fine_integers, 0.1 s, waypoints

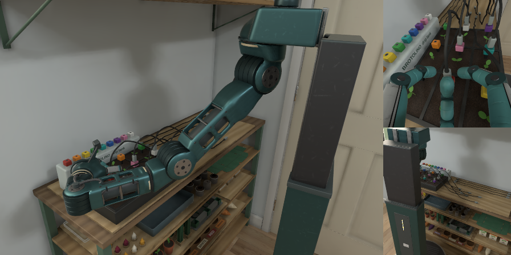R 482 224 968, 21 -85 -49, -83 11 -54, 34, tips 0 -31 153, 25 15 150, 14 -8 120. Base. Camera -101 779 1476, 41 -82 -41, -89 -46 3
48212,22430,96766,13265,-20682,13625,3404,0,-3054,15276,2530,1461,15017,1403,-810,11971,0,0,0

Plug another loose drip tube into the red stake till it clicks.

48207,22431,96765,13381,-20703,13623,2087,0,-1854,14776,1930,1061,15217,1203,-710,12871,-19,0,1
